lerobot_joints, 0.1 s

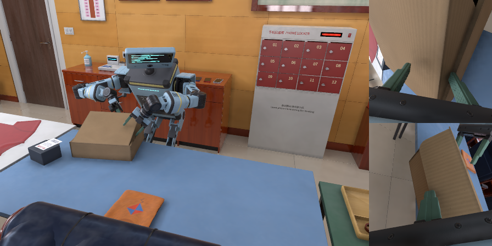R joints 113 49 -78 133 -128 50 159, 498 -46 878, 51 67 -54, 66 10 74, 0. L joints 129 36 -85 77 -65 65 49, 655 114 895, 15 -63 -76, -15 75 -65, 79. Torso joints 261. Base. Camera 1830 817 1536, -87 -28 -41, -32 95 1
{"right_j1.pos": 113.4, "right_j2.pos": 48.8, "right_j3.pos": -77.6, "right_j4.pos": 132.8, "right_j5.pos": -127.7, "right_j6.pos": 49.9, "right_j7.pos": 158.7, "right_grip.pos": 0, "left_j1.pos": 128.6, "left_j2.pos": 35.8, "left_j3.pos": -84.7, "left_j4.pos": 76.8, "left_j5.pos": -64.7, "left_j6.pos": 64.8, "left_j7.pos": 48.8, "left_grip.pos": 72, "t1.pos": 261.5, "forward.pos": 0.0, "left.pos": 0.0, "turn_left.pos": 0.0}

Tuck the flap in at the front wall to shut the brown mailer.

{"right_j1.pos": 114.1, "right_j2.pos": 48.0, "right_j3.pos": -77.3, "right_j4.pos": 131.1, "right_j5.pos": -126.2, "right_j6.pos": 49.7, "right_j7.pos": 157.5, "right_grip.pos": 0, "left_j1.pos": 128.1, "left_j2.pos": 35.8, "left_j3.pos": -84.9, "left_j4.pos": 76.7, "left_j5.pos": -64.8, "left_j6.pos": 64.5, "left_j7.pos": 48.6, "left_grip.pos": 73, "t1.pos": 261.2, "forward.pos": 0.0, "left.pos": 0.0, "turn_left.pos": 0.0}
